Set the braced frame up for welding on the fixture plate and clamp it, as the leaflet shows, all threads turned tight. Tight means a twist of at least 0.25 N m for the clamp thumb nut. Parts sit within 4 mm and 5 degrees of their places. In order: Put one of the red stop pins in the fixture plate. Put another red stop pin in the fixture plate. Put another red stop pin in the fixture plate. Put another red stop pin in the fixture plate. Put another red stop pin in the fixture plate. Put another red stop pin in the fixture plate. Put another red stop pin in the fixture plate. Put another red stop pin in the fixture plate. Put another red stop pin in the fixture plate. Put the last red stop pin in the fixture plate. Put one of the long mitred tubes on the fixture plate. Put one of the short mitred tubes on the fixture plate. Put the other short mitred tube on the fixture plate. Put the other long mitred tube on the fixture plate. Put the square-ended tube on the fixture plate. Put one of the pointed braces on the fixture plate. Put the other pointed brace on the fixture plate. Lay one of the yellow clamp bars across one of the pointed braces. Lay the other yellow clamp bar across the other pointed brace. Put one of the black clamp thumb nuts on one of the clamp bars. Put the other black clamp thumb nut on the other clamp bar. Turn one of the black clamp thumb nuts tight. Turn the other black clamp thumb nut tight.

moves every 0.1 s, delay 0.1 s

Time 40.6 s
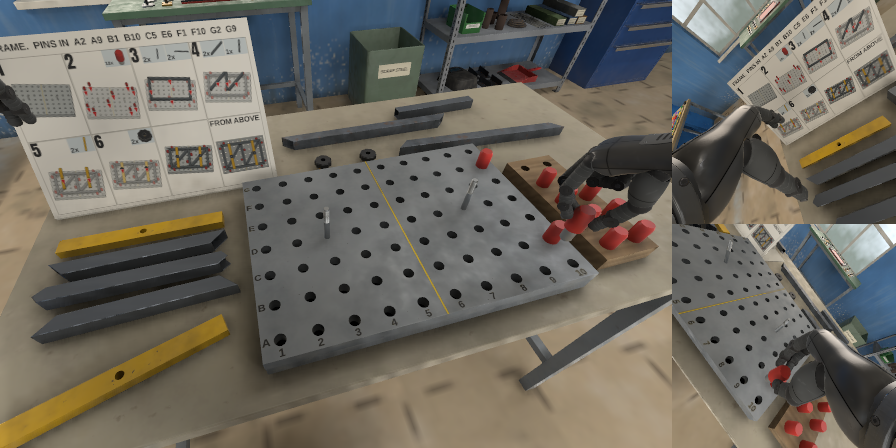C548 R582578324501600500434500576016t515531624i523563625m505561624r490542556l478542551e638548242 L403553330500600500531500405096t515512623i523394624m506394625r490459566l478461560e368536248 E500541

R494519492500496500500t500518494m501492497r500501499
R498509497
hold
R500499500
hold
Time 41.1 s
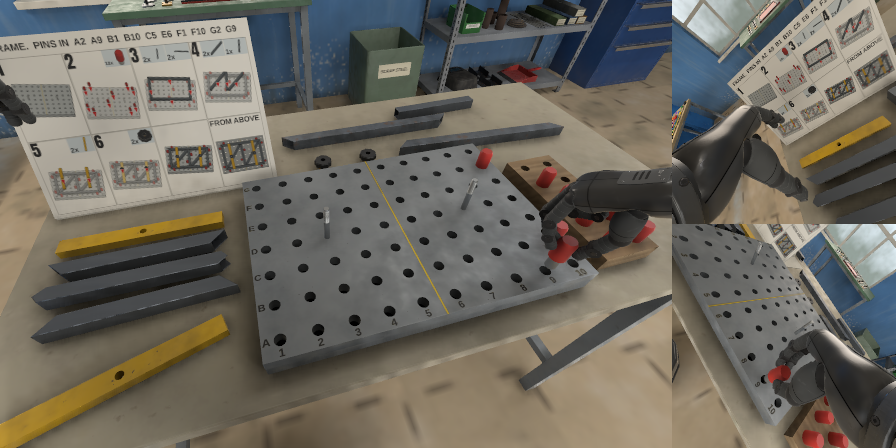C548 R579586319501600500428500570016t514531624i523562625m507562625r490543555l478542551e638550239 L403553330500600500531500405096t515512623i523394624m506394625r490459566l478461560e368536248 E500541

hold
hold
hold
R500499500
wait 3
R499502499
R499505498501499501500
R499507498
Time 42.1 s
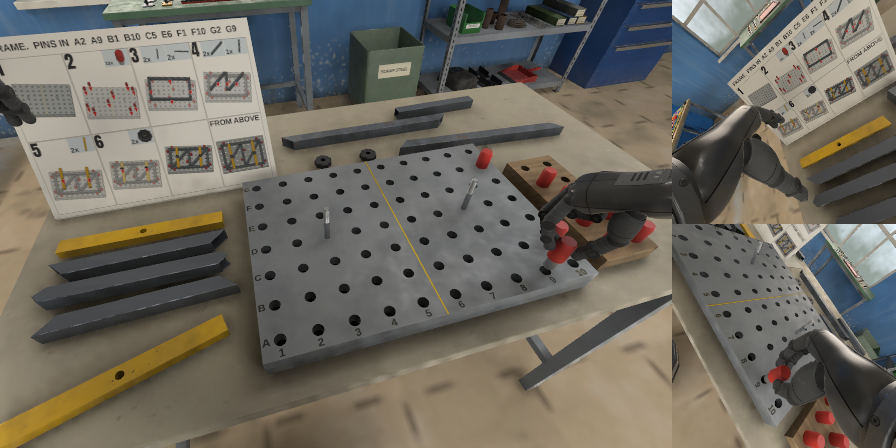C548 R579587319500600500428500570016t514531624i523562625m507562625r490543555l478542551e638550239 L403553330500600500531500405096t515512623i523394624m506394625r490459566l478461560e368536248 E500541

R500507499t502518494m499491496
R500507500
R500509499
R500512499
R500513500
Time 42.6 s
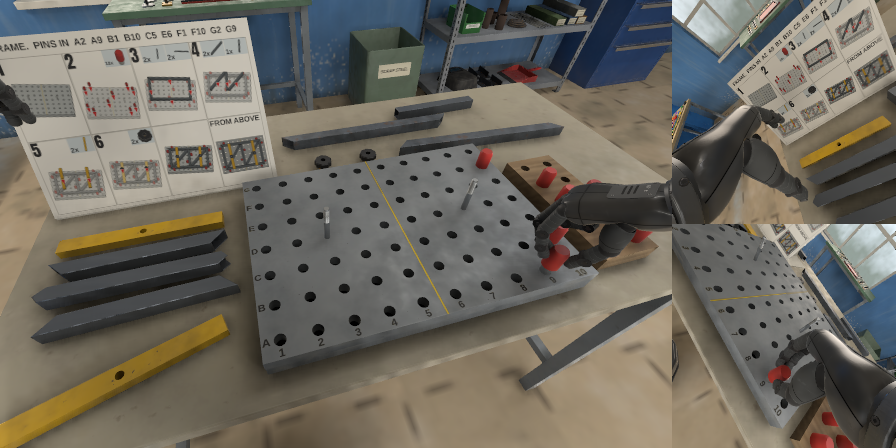C548 R579591319500600501428499569016t514531624i523562625m506562625r490543555l478542551e638551238 L403553330500600500531500405096t515512623i523394624m506394625r490459566l478461560e368536248 E500541

R500508500
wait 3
R500500500t501509498i500496499m500496499
Rt500501500i500500501m500499500
Rt500499500i500501500m500501500
Rt500499500i500502500m500502500
Rt500498499i500502499m500502499
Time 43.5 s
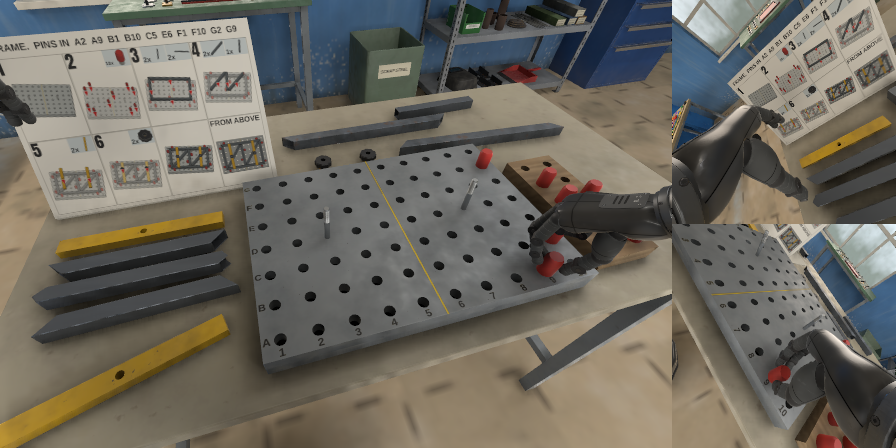C548 R579595319499600501428499569019t514529624i523564625m506563625r490543555l478542551e639552238 L403553330500600500531500405096t515512623i523394624m506394625r490459566l478461560e368536248 E500541

Rt500498500i500503500m500503500
Rt500497500m500503500
Rt500497500i500502500m500504500r500499502l500499501
Rt501497500i500502500m500503500r500498506l501497503
Ri500502500r500499504l501498506
R500494500i500502501m500502501r500497504l500499504
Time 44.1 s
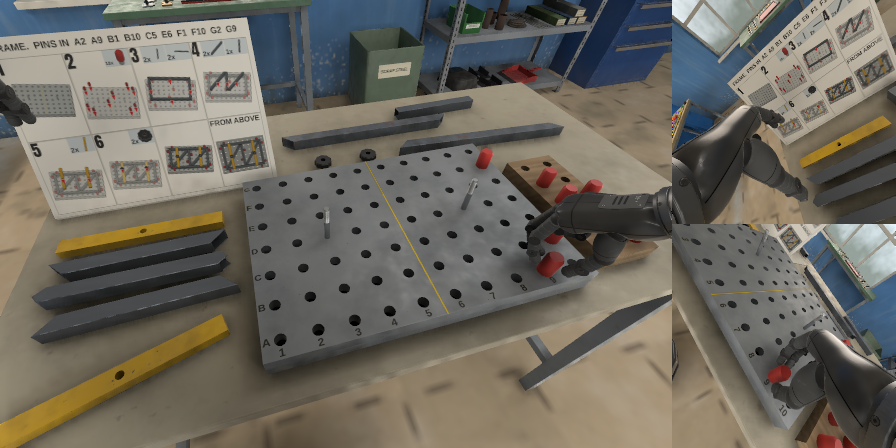C548 R579595319499600501428499569028t514525624i523567625m506568624r490542558l478541552e639552238 L403553330500600500531500405096t515512623i523394624m506394625r490459566l478461560e368536248 E500541

R500485500r500499505l500500502
R501476502500502500500l500500502
R504472504500504500500
R511473511500508500500t500498501i500502500m500501500r500500502
R519481520500514500500r500500501l500500502
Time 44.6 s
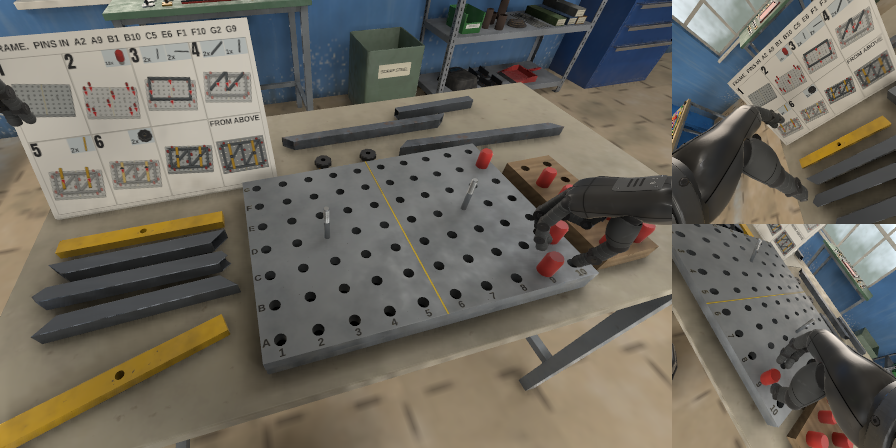C548 R579587320499600501430499571031t515524624i523569626m506570625r490540565l478540557e638551239 L403553330500600500531500405096t515512623i523394624m506394625r490459566l478461560e368536248 E500541

R523489526500518500500
R525495528500519500500
R525498527500519500500l501499501
R525499527500519500500e498493511 Le500500499
R525499527500519500500
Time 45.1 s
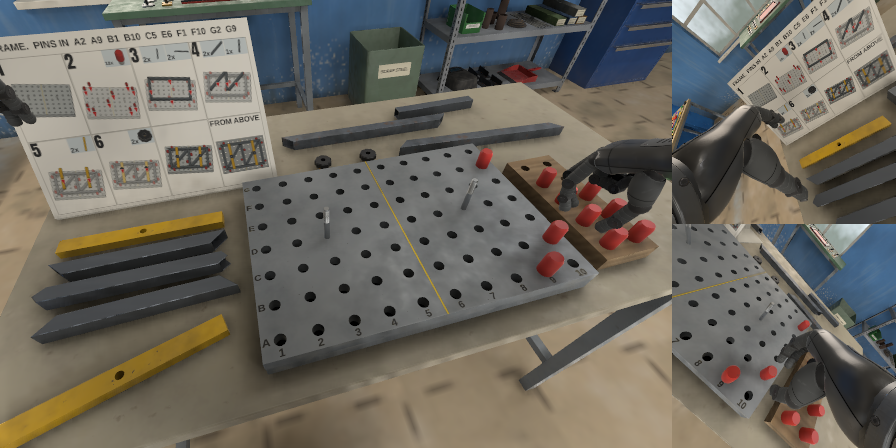C548 R591582332499600501453499588034t515522625i523571626m506571625r490540566l478539559e638549243 L403553330500600500531500405096t515512623i523394624m506394625r490459566l478461560e368536248 E500541

R525499528500519499500
R524500527500520499500
R524499528500520499500
R525499527500520500500
R525500527500519500500
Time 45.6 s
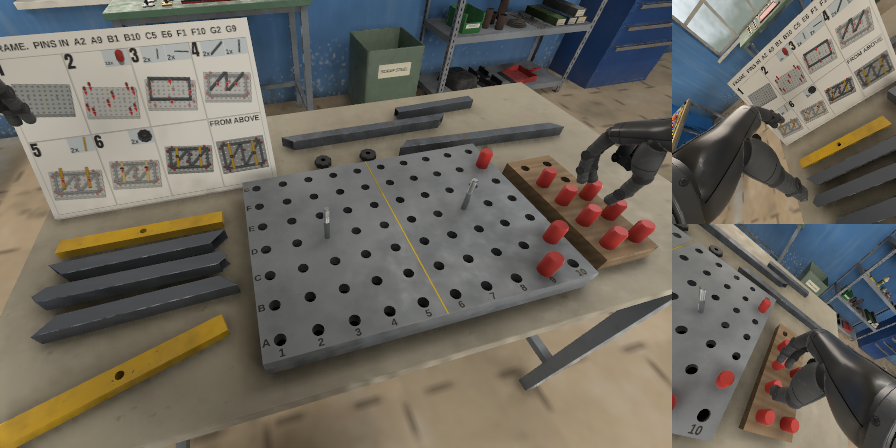C548 R603581346500600500485500599034t515522625i523571626m506571625r490540566l479539560e636546251 L403553330500600500531500405096t515512623i523394624m506394625r490459566l478461560e368536248 E500541

R525501527500519500500
R524503527500519499500e493493520
R521507523500517499500e493494518
R515512516501512499500e495497513
R509512509501507500500
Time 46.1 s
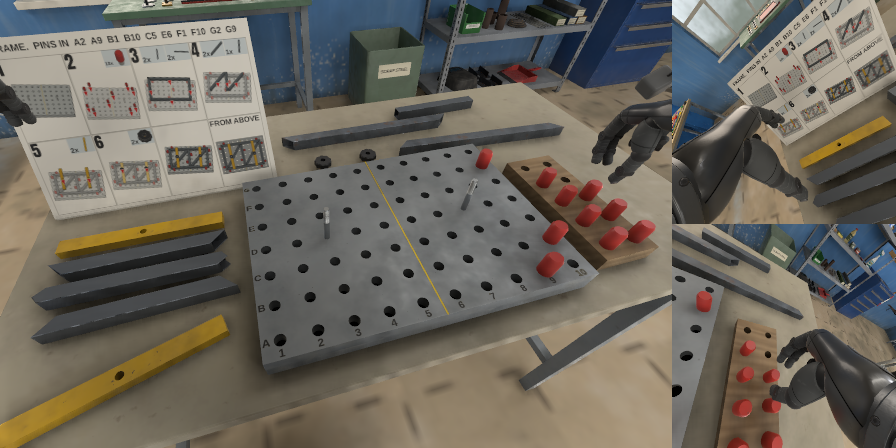C548 R615583360499600499518501598034t515522625i523571626m506571625r490540566l479539560e632543261 L403553330500600500531500405096t515512623i523394624m506394625r490459566l478461560e368536248 E500541

R504506503
hold
hold
hold
hold
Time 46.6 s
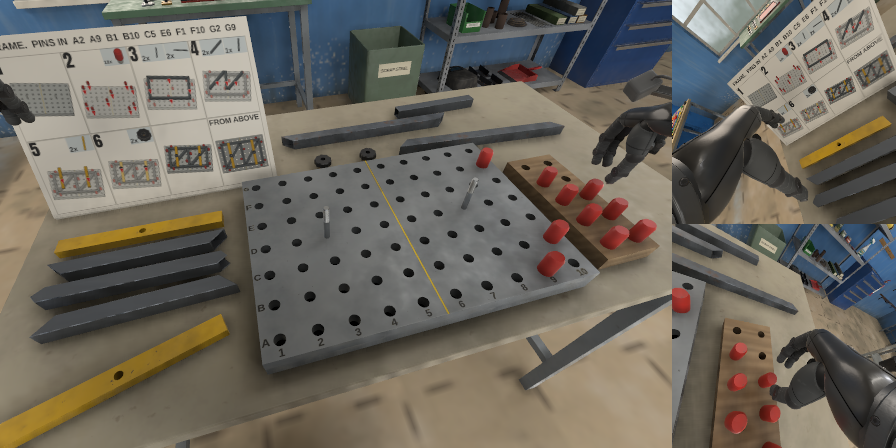C548 R618586363499600500524500597034t515522625i523571626m506571625r490540566l479539560e631543262 L403552330500600500531500405096t515512623i523394624m506394625r490459566l478461560e368536248 E500541

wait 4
R500505498500500499500
R501512497t500505500i500496500m500497500
R501517497t500507500i500494500m500495500
R501517498500501500500i500494500m500495500
R500516499t500506500i500494500m500495500
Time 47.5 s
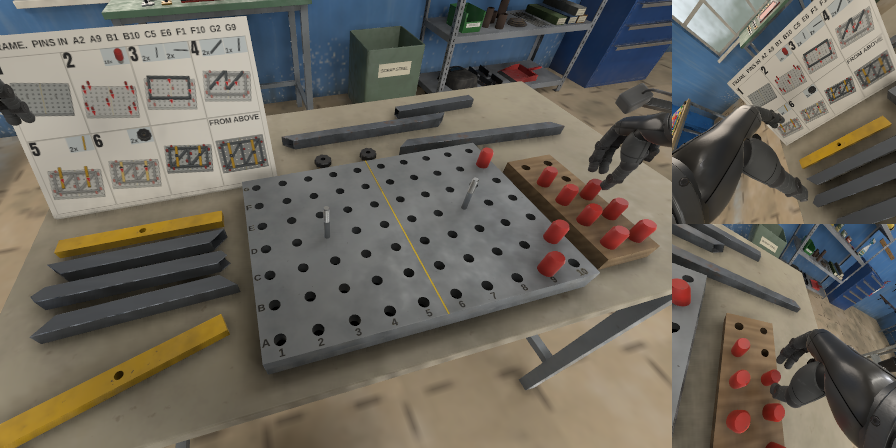C548 R618591362500600500524500597027t515526625i523568626m506568625r490540566l479539560e631544262 L403553330500600500531500405096t515512623i523394624m506394625r490459566l478461560e368536248 E500541

R500514499t500505500i500495500m500495500
R500507499t500503499i500498499m500499499
Rt501510496i499496498m500497498r500501499l500501498
Rt502517494i499492497m500494497r500500497l500500497
R500499499t502520493i499490497m500492497l501500497
